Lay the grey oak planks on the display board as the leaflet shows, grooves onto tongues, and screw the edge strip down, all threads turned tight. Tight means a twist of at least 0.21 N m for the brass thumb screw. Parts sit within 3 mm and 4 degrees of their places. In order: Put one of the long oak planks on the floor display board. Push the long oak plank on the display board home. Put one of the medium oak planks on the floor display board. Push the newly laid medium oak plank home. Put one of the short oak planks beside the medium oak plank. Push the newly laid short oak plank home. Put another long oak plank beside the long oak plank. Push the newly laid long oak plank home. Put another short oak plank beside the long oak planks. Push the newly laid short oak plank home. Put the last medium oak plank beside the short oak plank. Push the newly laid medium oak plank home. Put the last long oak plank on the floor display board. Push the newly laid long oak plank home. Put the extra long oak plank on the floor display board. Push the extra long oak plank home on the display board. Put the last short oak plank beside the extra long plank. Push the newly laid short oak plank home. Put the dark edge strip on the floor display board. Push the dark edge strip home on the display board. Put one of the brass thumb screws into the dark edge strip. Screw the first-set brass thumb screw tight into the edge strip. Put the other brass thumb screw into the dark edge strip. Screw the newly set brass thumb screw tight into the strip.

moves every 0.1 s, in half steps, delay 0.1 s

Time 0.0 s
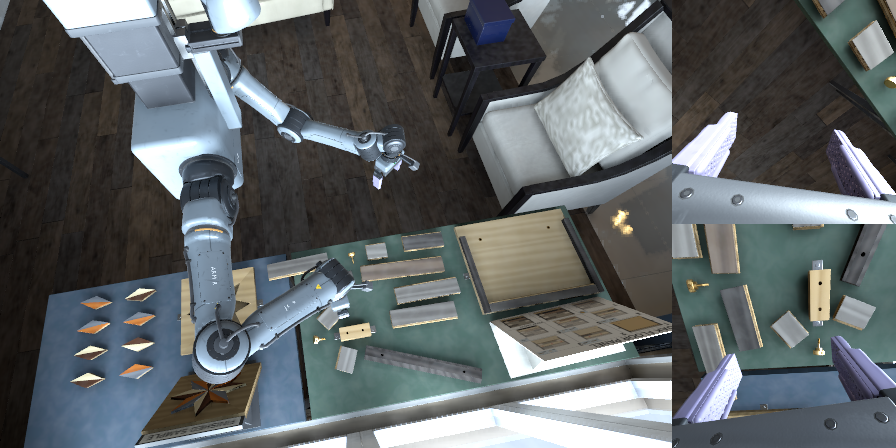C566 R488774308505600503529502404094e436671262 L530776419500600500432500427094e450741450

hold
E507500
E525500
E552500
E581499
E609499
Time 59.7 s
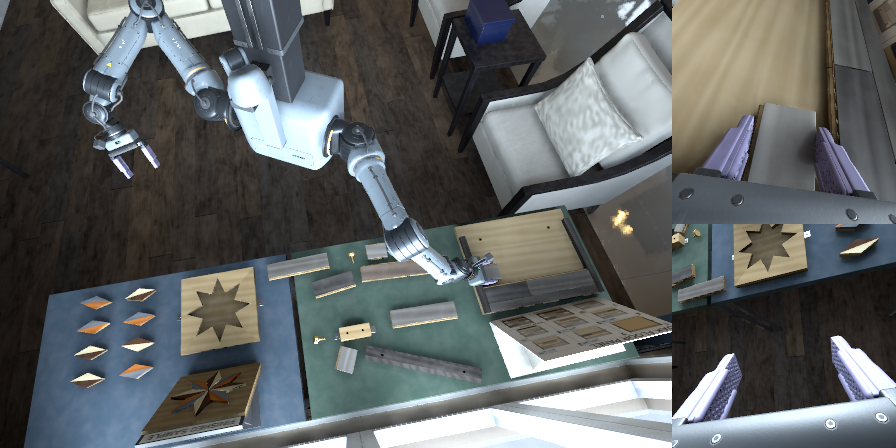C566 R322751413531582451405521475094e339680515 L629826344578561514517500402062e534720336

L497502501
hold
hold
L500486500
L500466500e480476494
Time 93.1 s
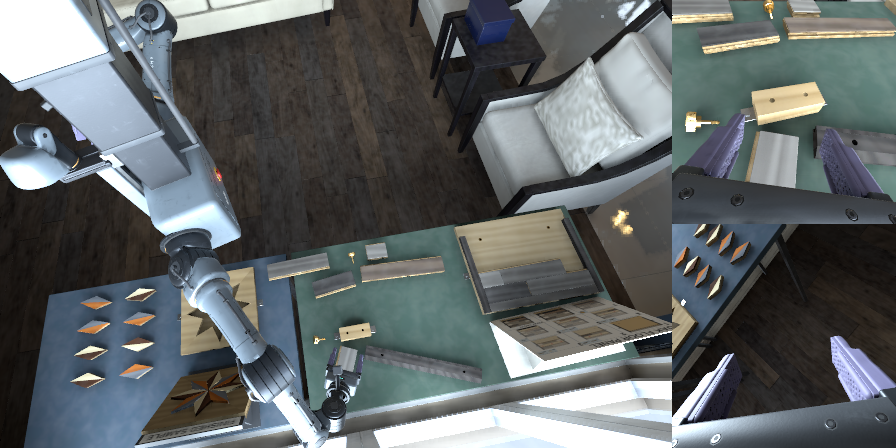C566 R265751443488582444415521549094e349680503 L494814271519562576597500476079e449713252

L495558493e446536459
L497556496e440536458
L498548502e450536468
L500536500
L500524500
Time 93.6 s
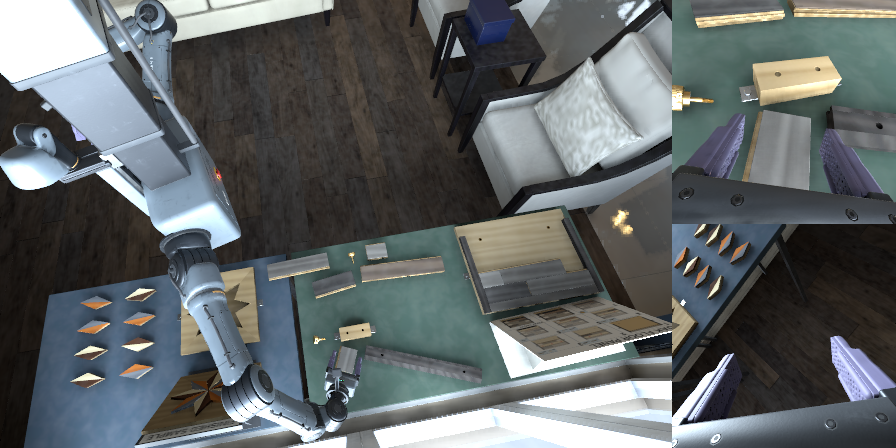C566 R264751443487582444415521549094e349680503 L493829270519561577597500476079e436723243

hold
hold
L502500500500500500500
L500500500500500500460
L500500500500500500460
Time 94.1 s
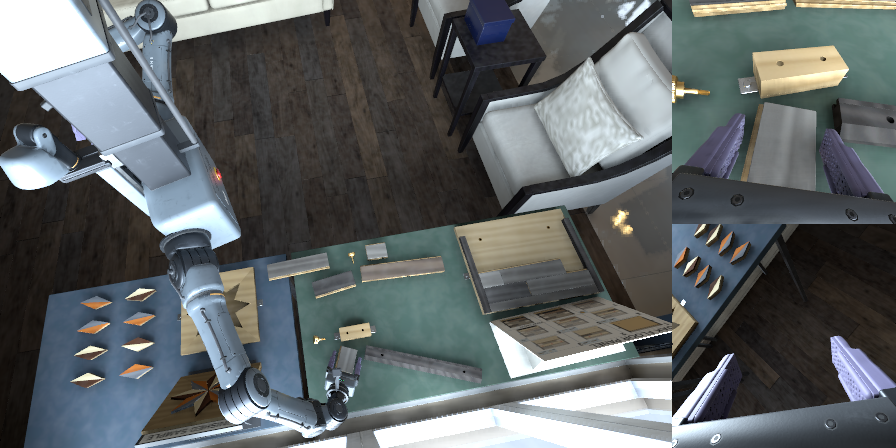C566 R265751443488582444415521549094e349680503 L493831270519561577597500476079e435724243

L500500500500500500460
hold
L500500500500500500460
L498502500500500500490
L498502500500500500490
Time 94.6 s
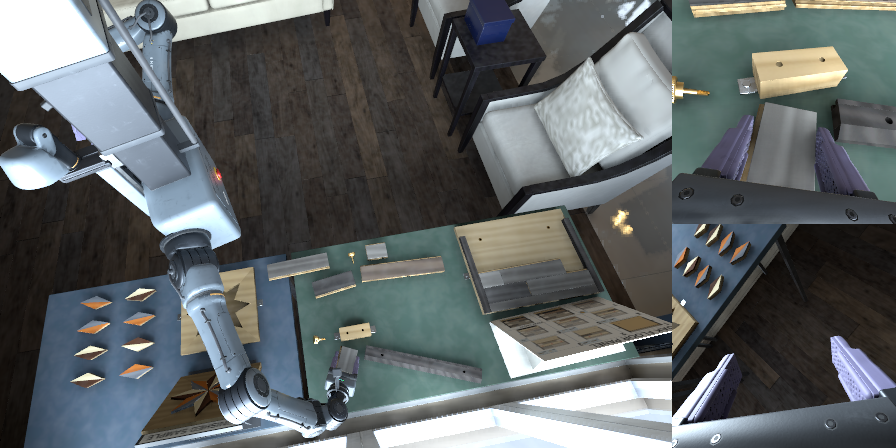C566 R265751443488582444415521549094e349680503 L493831270519561576597499476062e435724243

L498502500500500502490
hold
hold
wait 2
L498482500
L498462500
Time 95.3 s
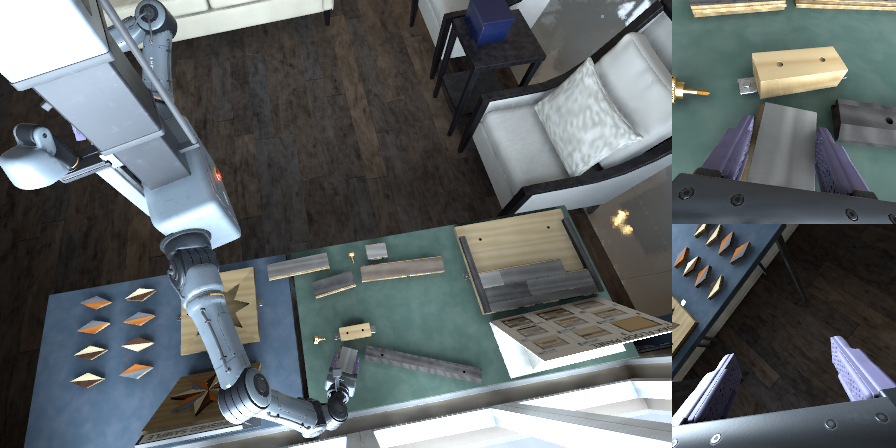C566 R264751443487582444415521549094e349680503 L493829270519562576597500476062e436722243

L502446500e511454506
L502440500
L500448500
L498462498
L500478500
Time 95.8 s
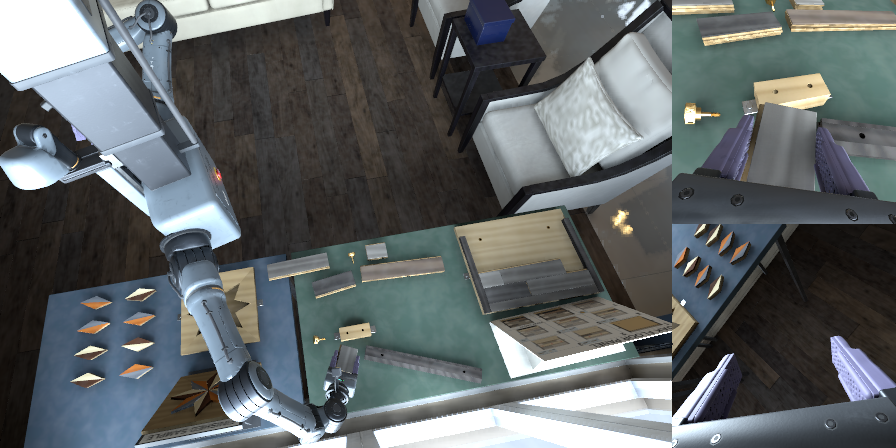C566 R265751443488582444415521549094e349680503 L493816270519562576597500476062e439710246

hold
hold
hold
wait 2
L502500502
hold
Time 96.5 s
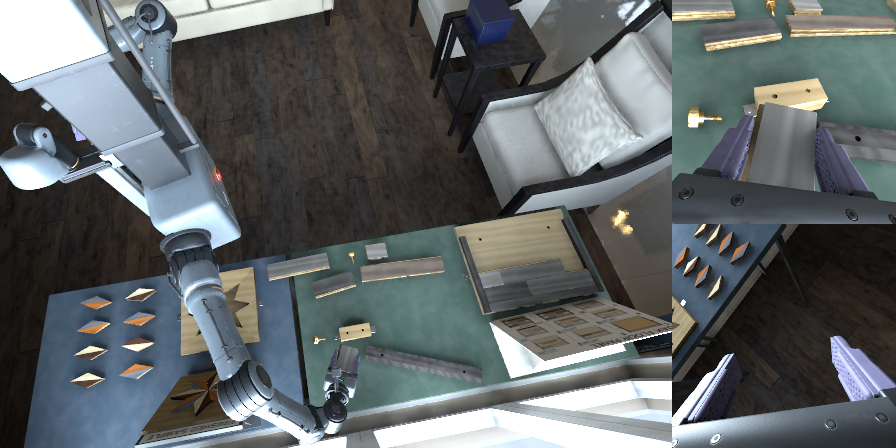C566 R265751443488582444415521549094e349680503 L494815270519562577597500476062e439709246

hold
hold
B497500505
B489502520
B480505537
B475508548
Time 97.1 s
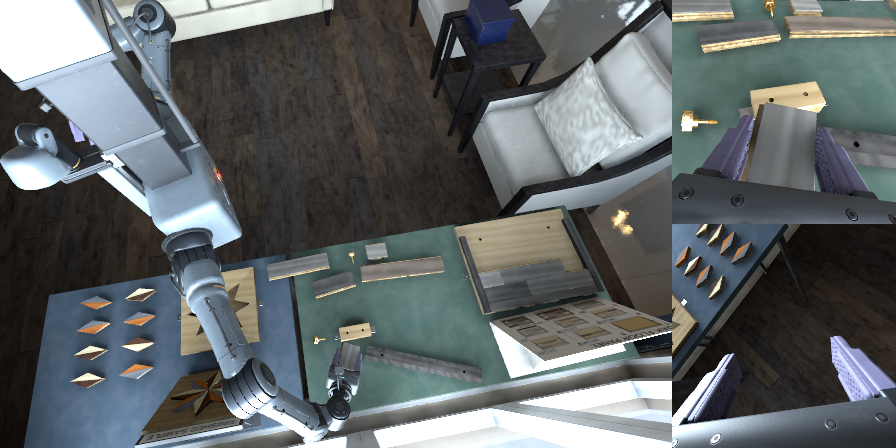C566 R264751439490582443413520545094e346680502 L500815275516561577598501480062e451710251

B474509549
B479507539
B489504521
B495502512
B491505520
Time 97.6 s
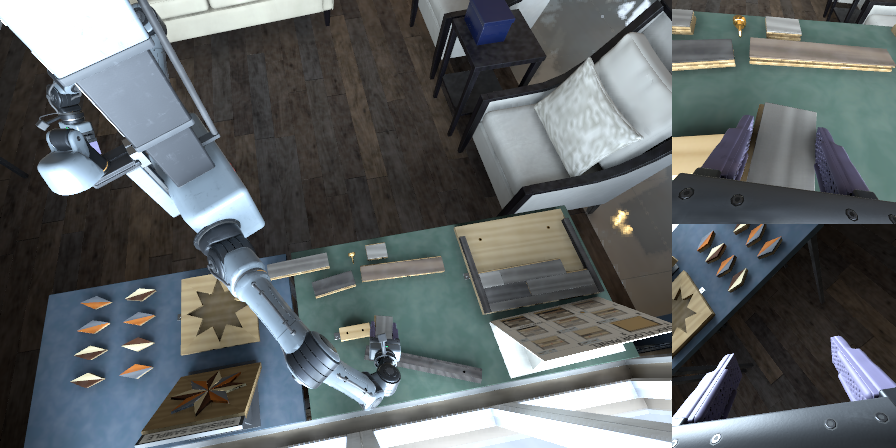C566 R269751425498582443408521533094e341680499 L526815296505562579600500494062e477709262

B483509537
B476512549
B476512549
B481510538
B490505520
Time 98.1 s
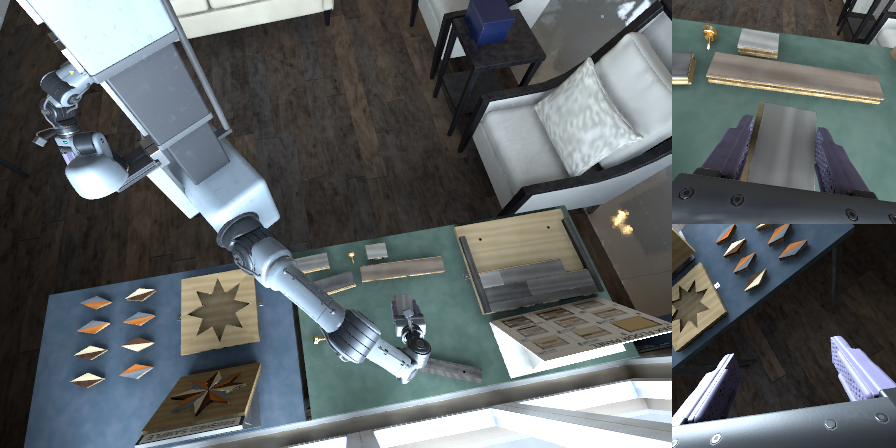C566 R275751408507582443404521519094e335680492 L548814319493561579600500509062e506709279

L494502497 B495504512
B492508521
B484513538
B478516548
B479517548
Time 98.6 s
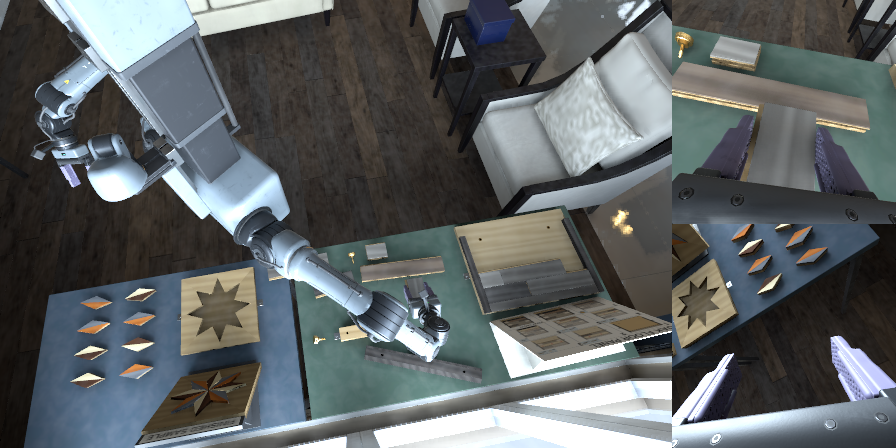C566 R280751395512582444402521508094e331680484 L561815335485561577598500519062e526710293

B484513536
B492506518
B496504512
B492509523
B486516540
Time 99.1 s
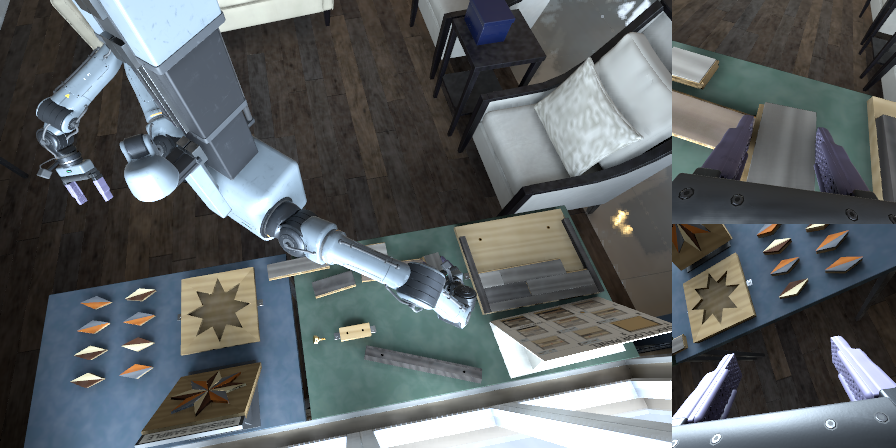C566 R288751383518582445402520498094e330680477 L573815353476562575596501530062e542710306

B482520549
B482519547
B487514534
B494507516
B497506512
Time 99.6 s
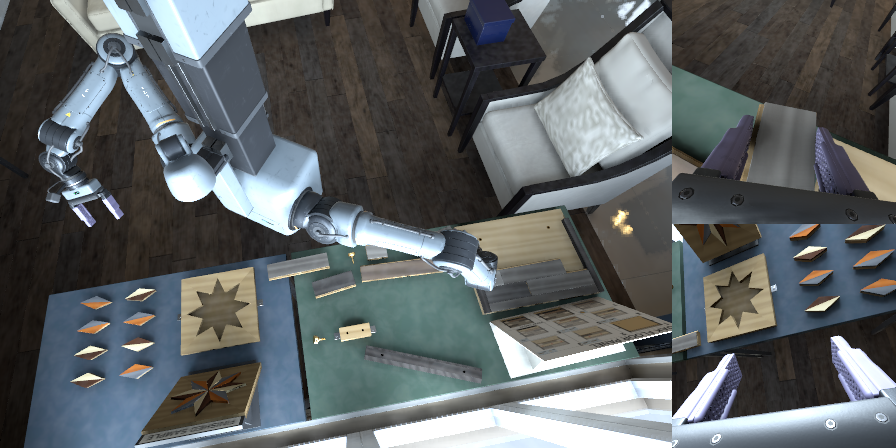C566 R303751366527582449404521483094e329680466 L590814380465562571590500544062e563709326

B493511525
B488519542
B485523550
B486522547
B490516533
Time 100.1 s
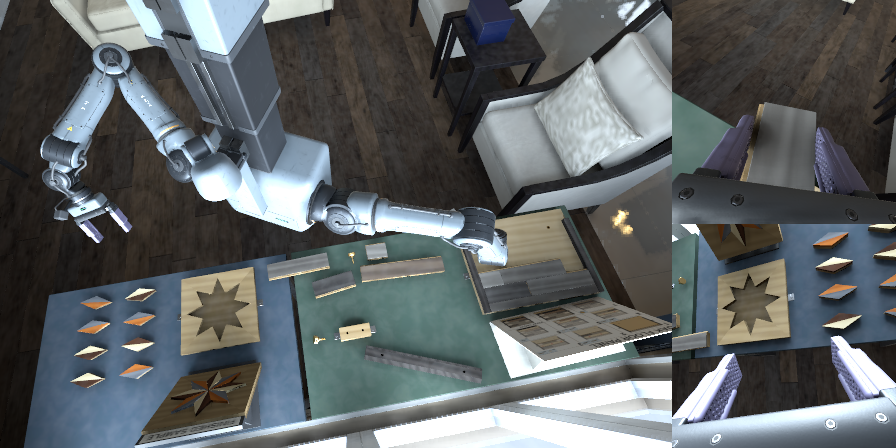C566 R317751350533582453407521470094e329680451 L600814402456562566583500556062e582710348

B496507516
B498506513
B495513526
B491521542
B489525550
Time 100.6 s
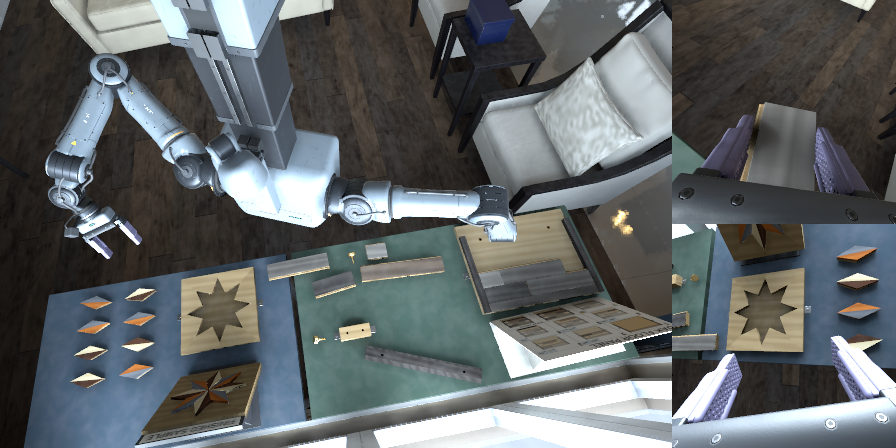C566 R328751339537582456410520461094e331680441 L603815418450561561577501563062e593710364

B490524546
B494517533
B498507514
hold
hold
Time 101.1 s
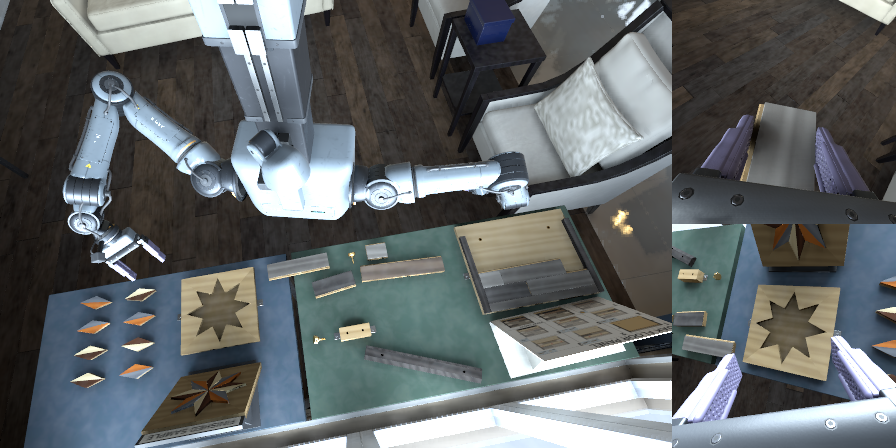C566 R345751327543582461415521451094e335680430 L610815440443562554569500572062e603709380

hold
hold
hold
hold
L515500490500512500500
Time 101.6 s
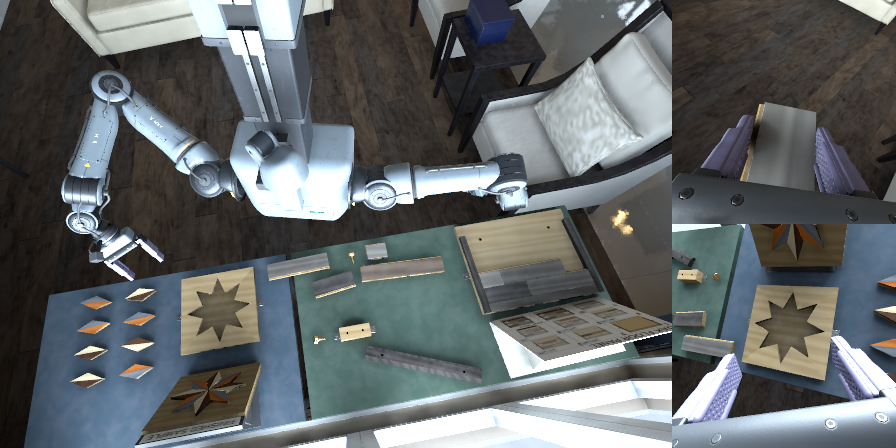C566 R344751327542582461415521451094e335680430 L609815439443562554569500572062e603710380

L534498479500524500500
L548498470500530500500
L554500468500534500500
L555500466500536500500
L557500465500538500500
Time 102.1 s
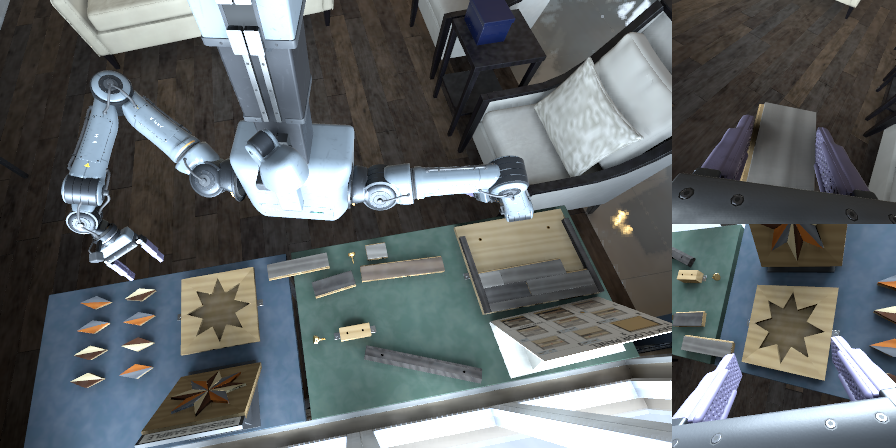C566 R345751327542582461415521451094e335680430 L620815432459562567585500552062e603710376

L557500465500538500500
L556500464502538499500
L557500462502536499500
L557500462500536500500
L558500464500538500500
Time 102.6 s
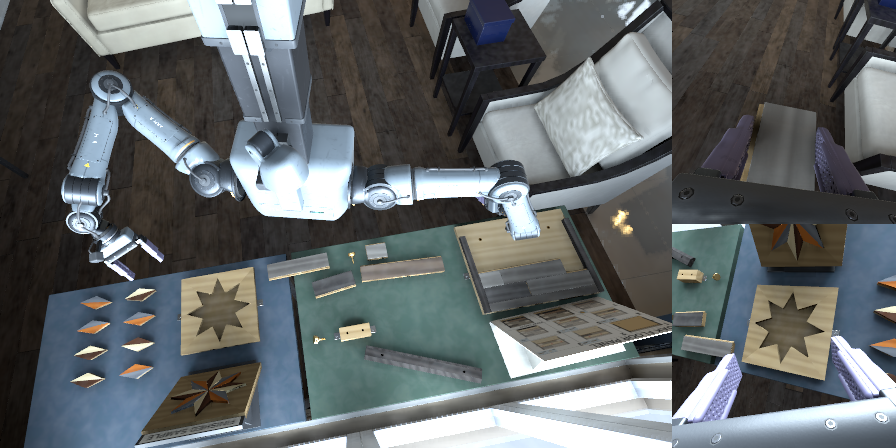C566 R345751327542582461415521451094e335680430 L636814422485562577598500519062e603711373

L558500464500538500500
L557500462500536500500
L557500459502536499500
L557500459502538499500
L557500459500538500500
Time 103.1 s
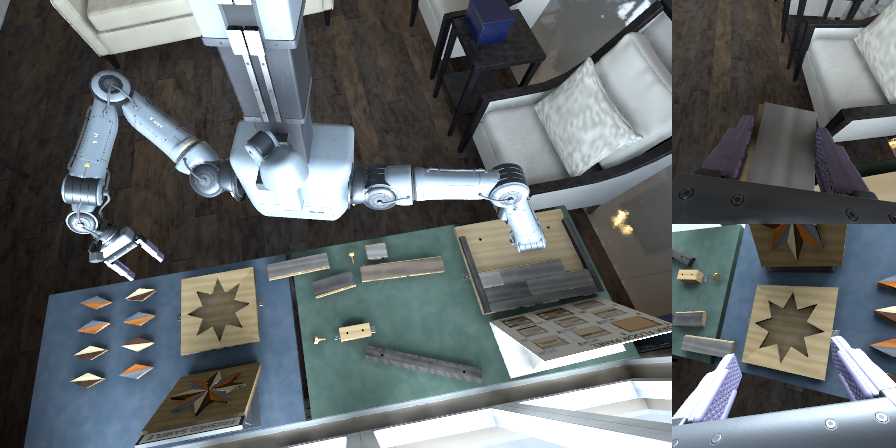C566 R345751327542582461415521451094e335680430 L653814411513561578599500483062e603712371

L557500459499538498500
L557500459499538498500
L556498458500538500500
L556498458500536500500
L558500457500536500500
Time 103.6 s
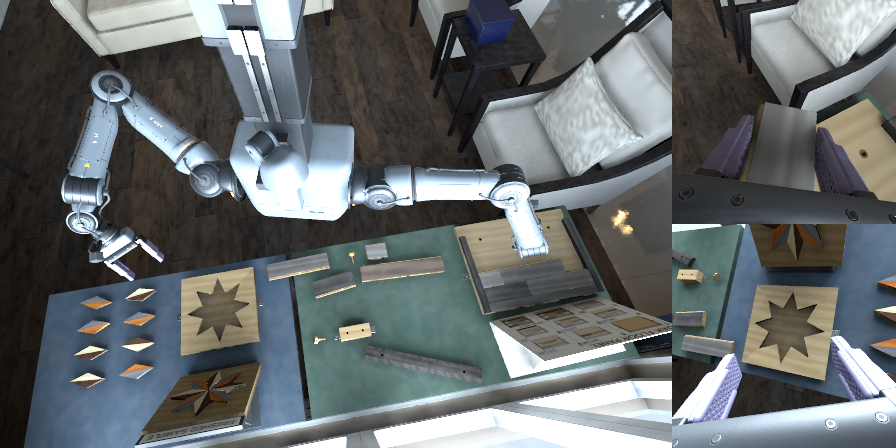C566 R345751327542582461415521451094e335680430 L669814400540561568586501449062e603711371

L556500455499538498500
L555500456499538498500
L555498456500538500500
L555498456500538500500
L555498456498536501500
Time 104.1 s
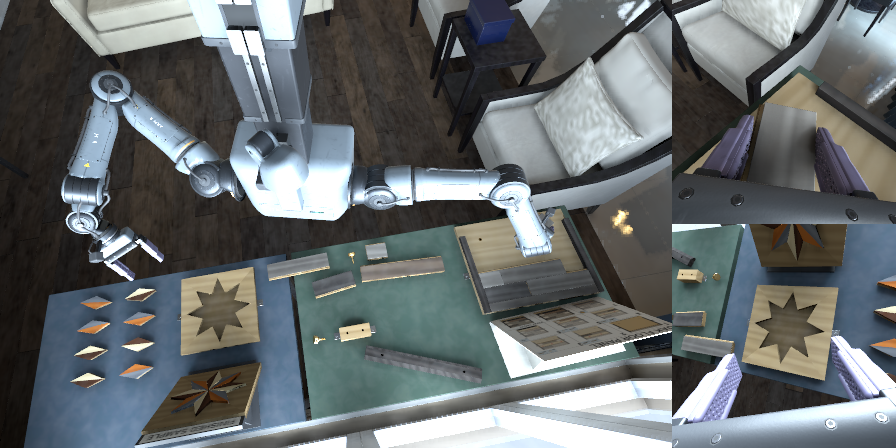C566 R345751327542582461415521451094e335680430 L684814387561561550563501422062e603710370

L555498456498536501500
L553498455499538498500
L552500453499538498500
L551500455500536500500
L543500464500532500500
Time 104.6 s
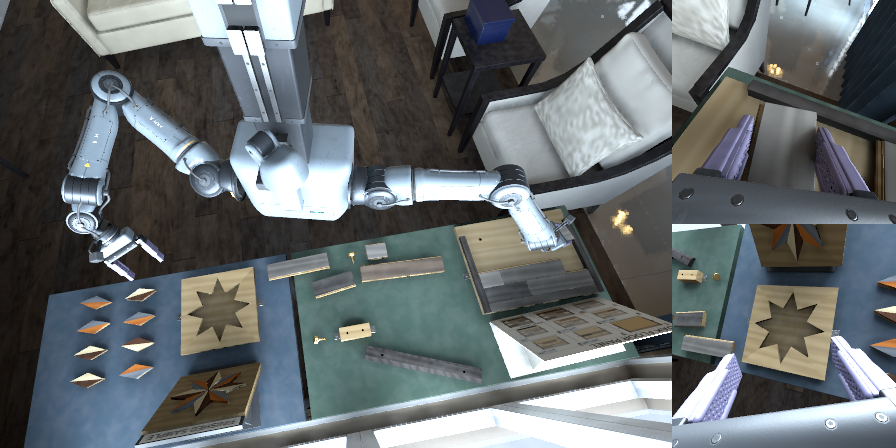C566 R345751327542582461415521451094e335680430 L699814375575561525532500405062e603712370

L531500471498524501500
L516500484498514501500
L505500496
hold
L500500500
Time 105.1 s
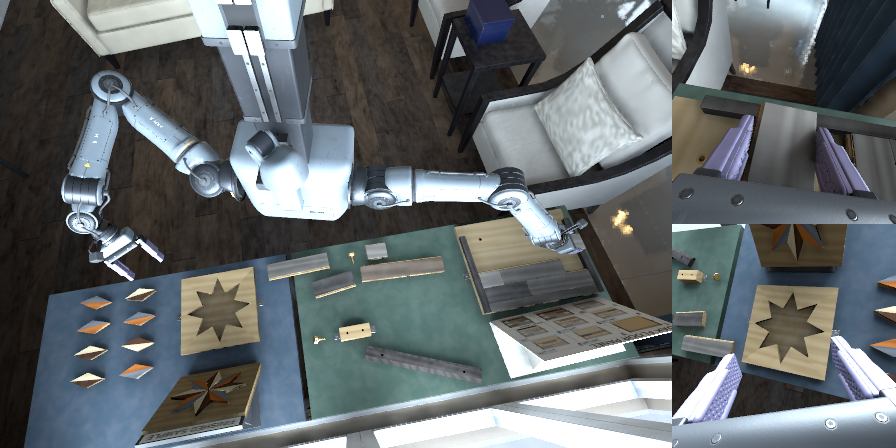C566 R345751327542582461415521451094e335680430 L705814369578562514517500401062e603713370

L500504500
L503524500
L503546500
L502554499
L503548500
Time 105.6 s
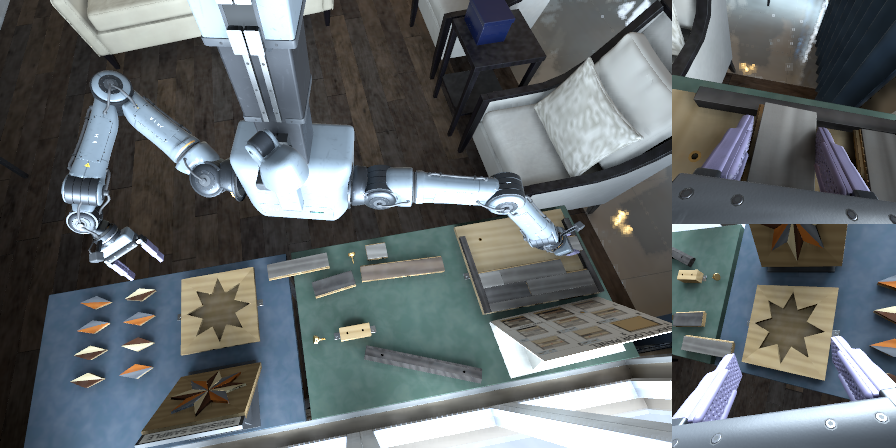C566 R345751327542582461415521451094e335680430 L706822369577562514517500402062e603722369

L507528502
L513510500
L512502487
L511500475
hold
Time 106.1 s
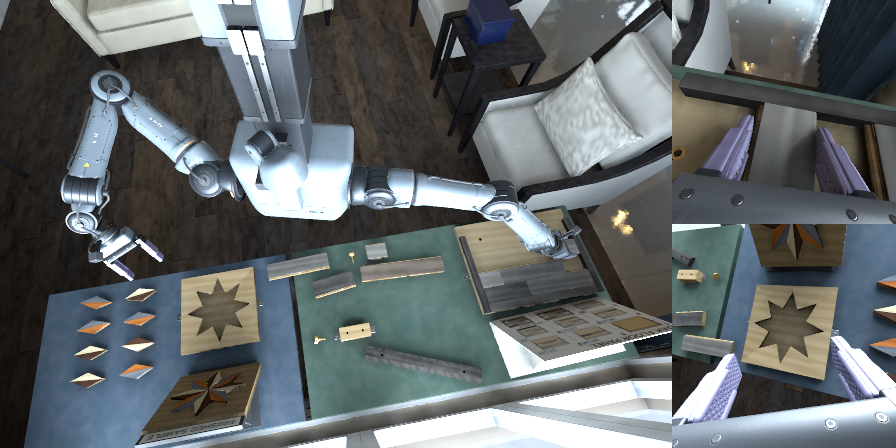C566 R344751327542582461415521451094e335680430 L707826367577562514518500402062e603728368

L506500492
hold
hold
L508500478
L510500460
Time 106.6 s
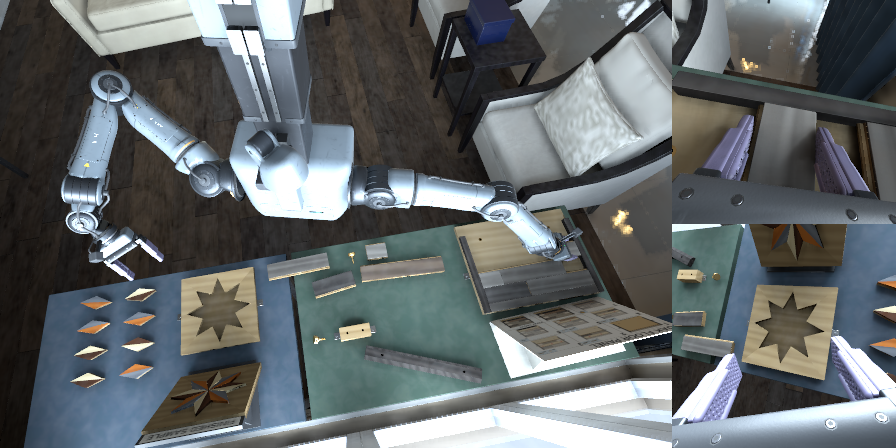C566 R344751327542582461415521451094e335680430 L708826365577562514518500402062e603728368

L510500460
L507500471500502497511
L506500485
L503500495500502500500
hold
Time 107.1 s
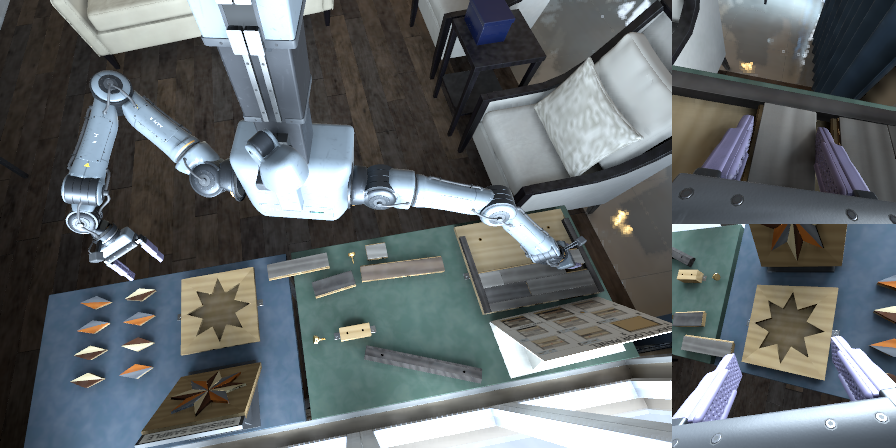C566 R344751327542582461415521451094e335680430 L709826359577562514518500402063e602732366

hold
hold
L500496500
L500476500
L500458503
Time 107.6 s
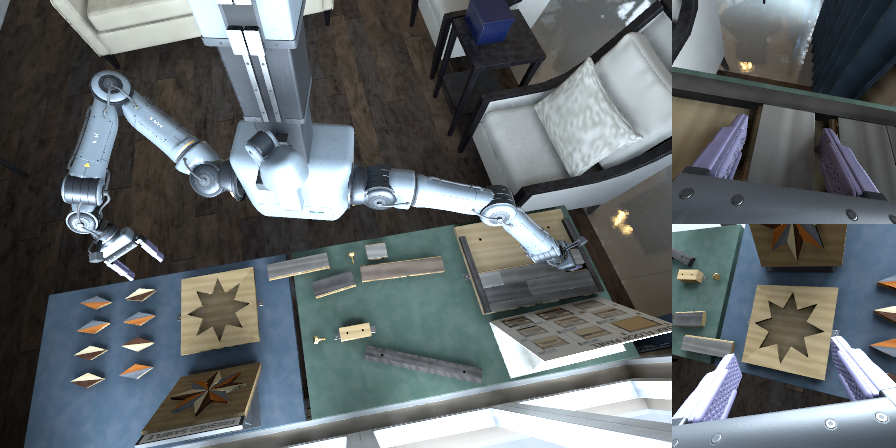C566 R344751327542582461415521451094e335680430 L709824359578562513517500401073e602729367

L495466528
L487484556
L479498581
L478504592
L485518565
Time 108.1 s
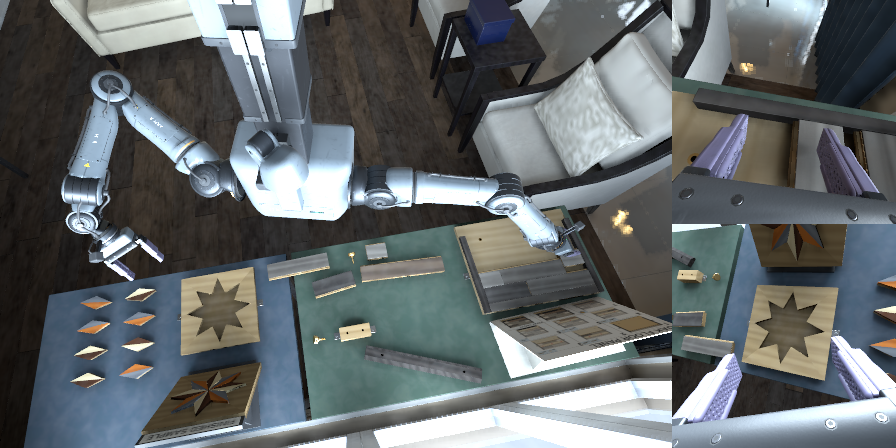C566 R345751327542582461415521451094e335680430 L705820375578562513517500401073e603718370

L493532529
L497534505
L500522494
L506510479
L507504465
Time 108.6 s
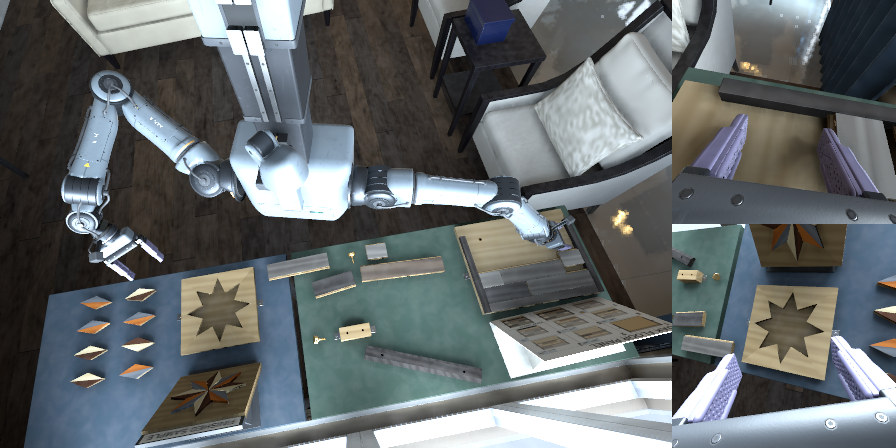C566 R345751327542582461415521451094e335680430 L705826377578562513517500401073e603724369

L504500468
L503500479
L501500489
L501500492
hold
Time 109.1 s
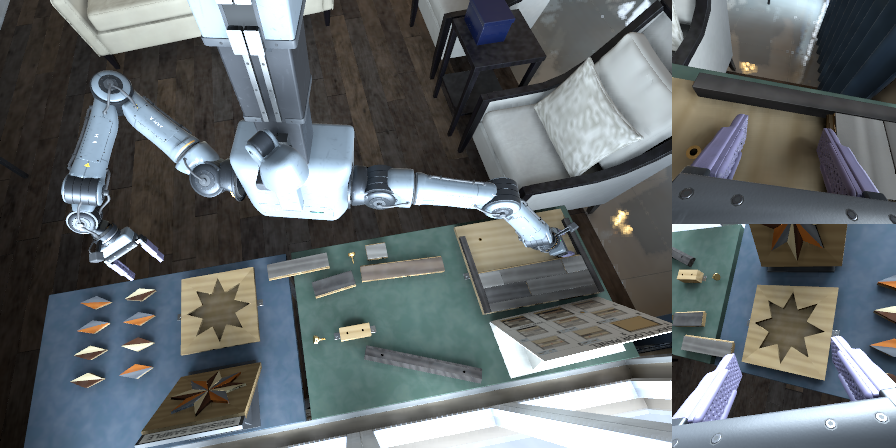C566 R345751327542582461415521451094e335680430 L705826372577562514517500401072e603725369

hold
L500496506
L497488515500500500506
L493458516500502500500
L482432510500506500500e499416514
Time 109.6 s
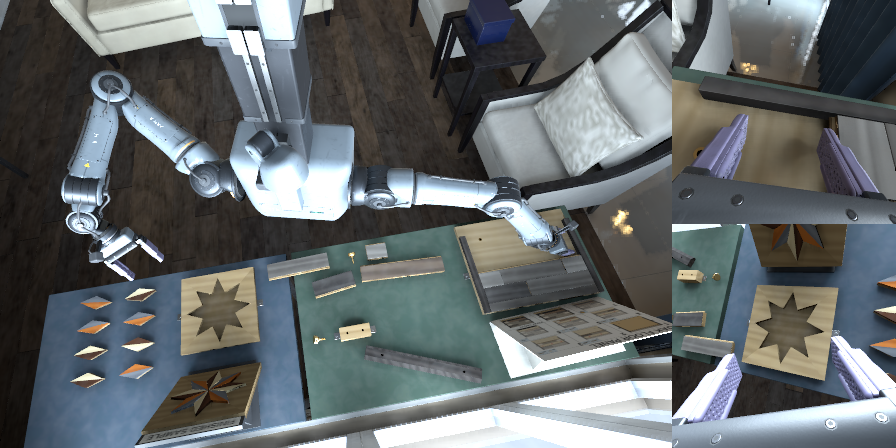C566 R344751327542582461415521451094e335680430 L704822374578562513516500401078e603719369

L458434494500518500500e494402521
L429454478500528500500
L410478471500534500500
L406496467498538501500
L407502464500538500500
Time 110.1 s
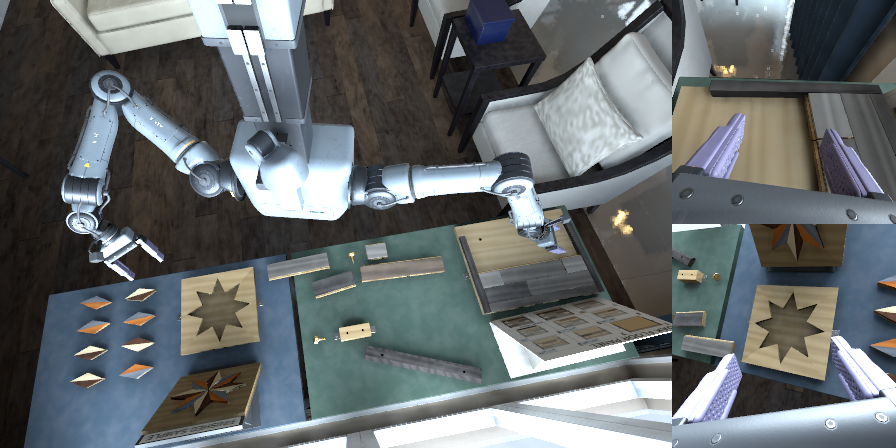C566 R345751327542582461415521451094e335680430 L685811368578562492490500400078e600697372

L407502464500538500500
L405502465498538501500
L405502465500538500500
L405502465500540500500
L404502464498540501500
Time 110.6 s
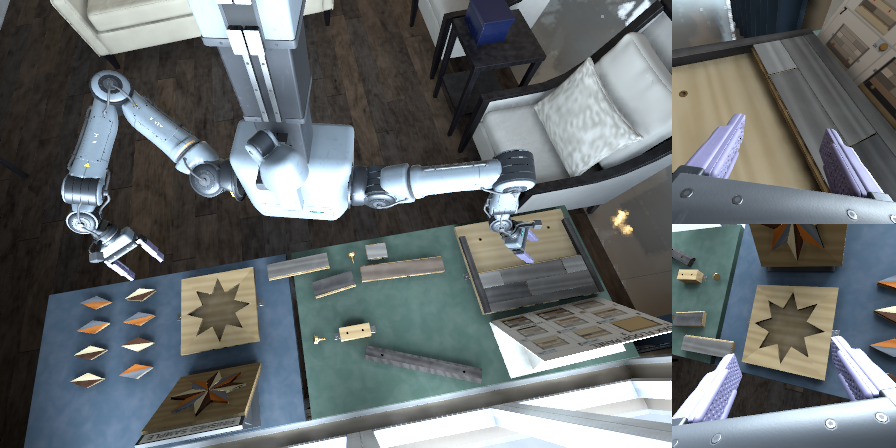C566 R345751327542582461415521451094e335680430 L659811358571562466456501410078e599693370

L402502465498538501500
L402502465499538498500
L403502466499540498500
L403502466500540500500
L401502466498538501500
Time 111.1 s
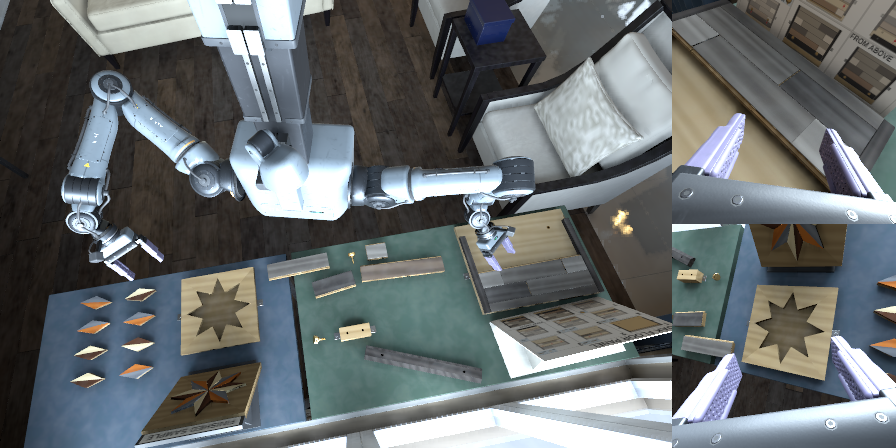C566 R345751327542582461415521451094e335680430 L632812349554562443427501432078e600697369

L401502466498538501500
L399504467500540500500
L399502467499540498500e505516512
L399500467497538500500e504512517
L399502467498538501500e503510510
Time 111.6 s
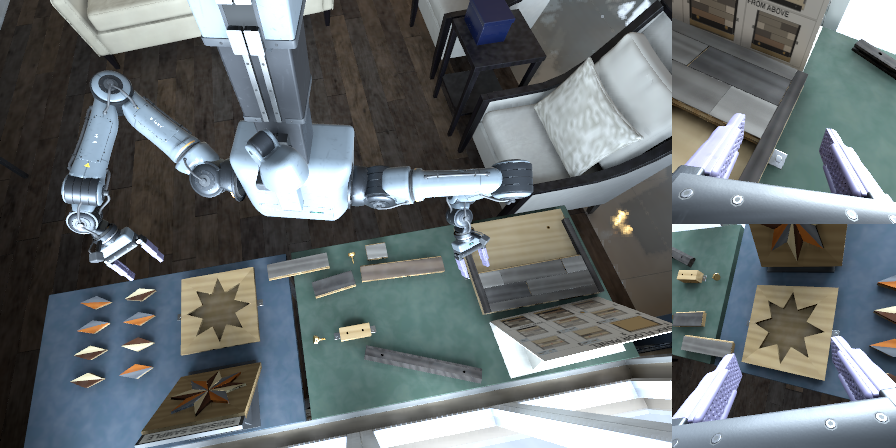C566 R345751327542582461415521451094e335680430 L605812340531562427408501461078e601702371

L398502469498540501500
L399502470498540501500
L400502472500538500500
L399502470500538500500
L397502472501540502500
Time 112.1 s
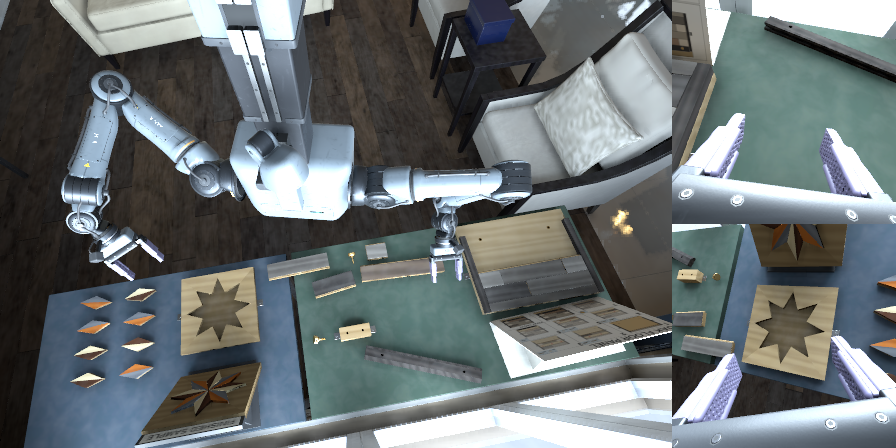C566 R345751327542582461415521451094e335680430 L577812331503561421400501497078e602704370

L399500473501540502500
L400500475498538501500
L399502473498538501500
L399502473501538502500
L400500475501538502500
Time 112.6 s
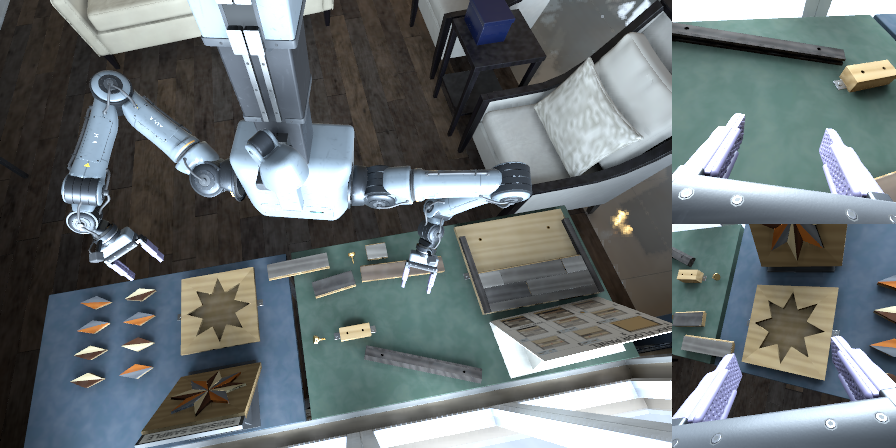C566 R345751327542582461415521451094e335680430 L549813324474562425405500533078e602705369

L401500476500538500500
L401500476500538500500
L403500478501538502500
L403500478501538502500
L403502478500538500500
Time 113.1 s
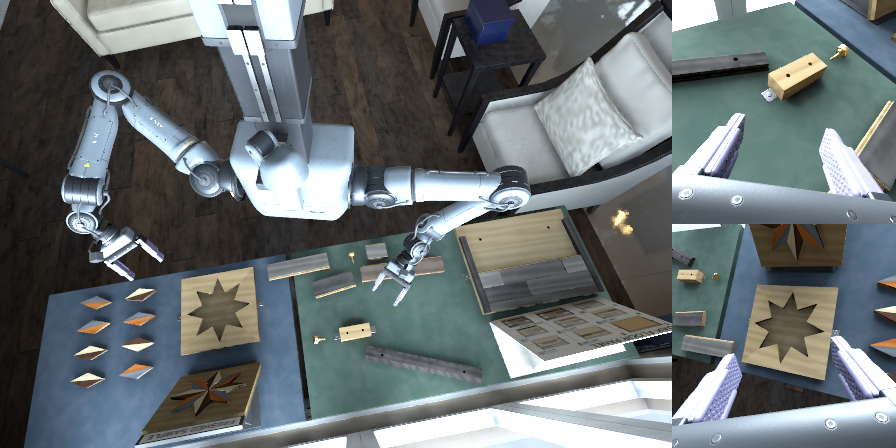C566 R345751327542582461415521451094e335680430 L521813317449561439423500564078e603711368

L403500478500538500500
L405500478500538500500
L405500478502538499500
L405500478502538499500
L407500479500538500500
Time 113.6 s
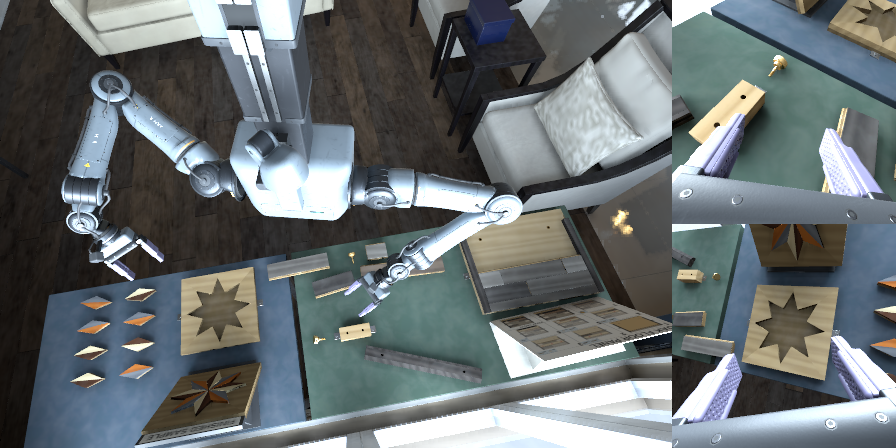C566 R345751327542582461415521451094e335680430 L494813311431562461451500587078e602731364

L405502481501538502500
L405502481503536500500
L407500479502538499500
L411500481500536500500
L423500484500530500500
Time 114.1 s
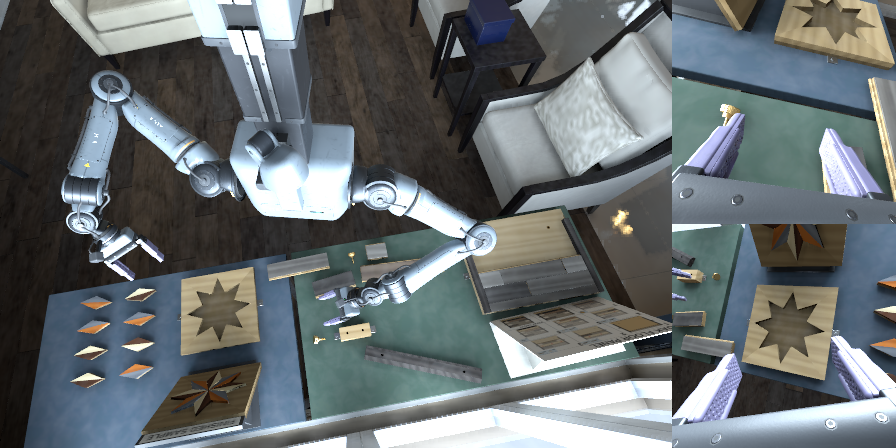C566 R345751327542582461415520451094e335680430 L468813305422561488485500599078e589758347

L443502491502524499500
L471500496499514498500
L493500498
hold
hold
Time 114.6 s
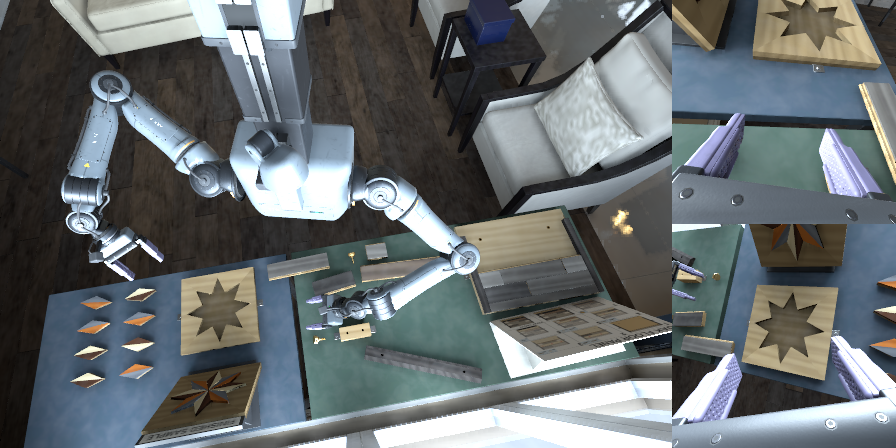C566 R345751327542582461415521451094e335680430 L460813303421562497496501600078e581764339

hold
hold
L500500500
L499500498
hold
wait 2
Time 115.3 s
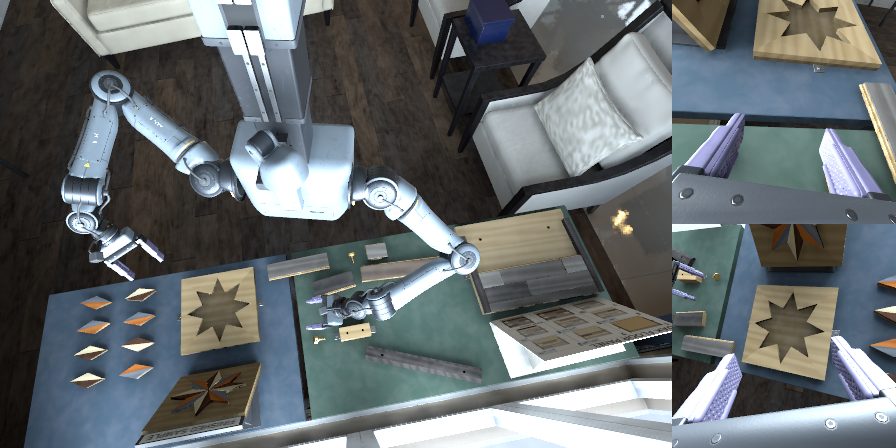C566 R345751327542582461415521451094e335680430 L460813303421562497496501600078e581764339

B496499505
B487497519
B476494535
B470493543
B473494538
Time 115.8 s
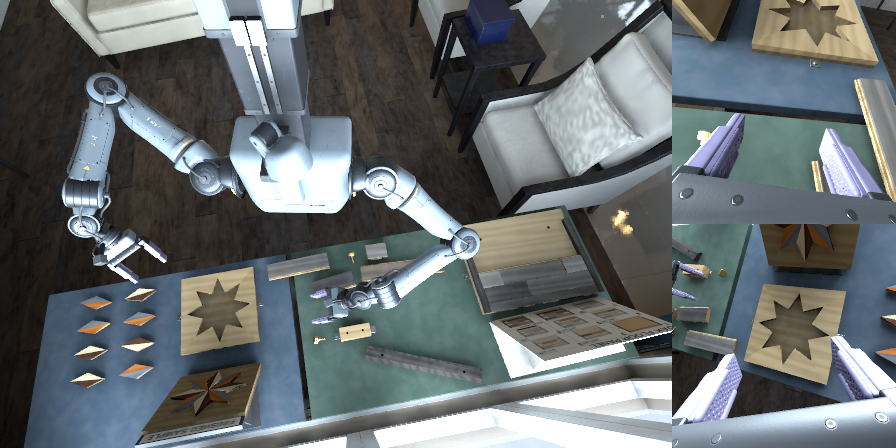C566 R350751326546582465420521443094e330680428 L467813313422562490487500599078e584764360

B484496522
L499498491500500500500 B491498513
B486499520
B475498535
B469497543
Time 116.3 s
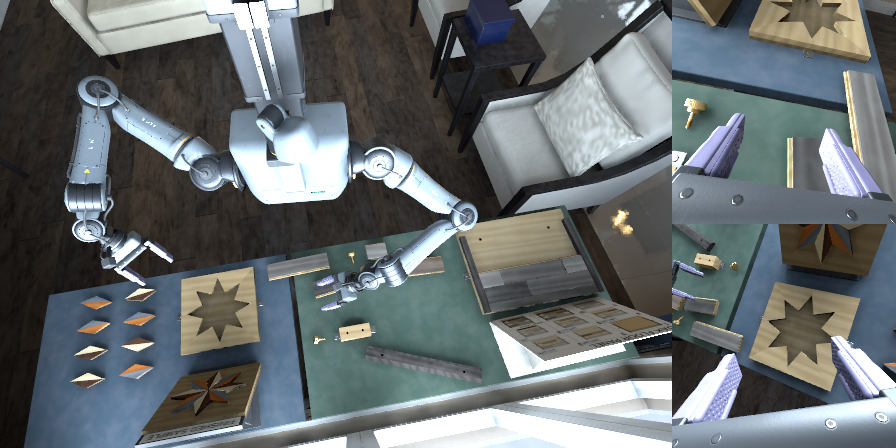C566 R356751325549582470426520436094e326680425 L474813323423562482477500597078e586764382

B472498538
B484499520
hold
hold
hold
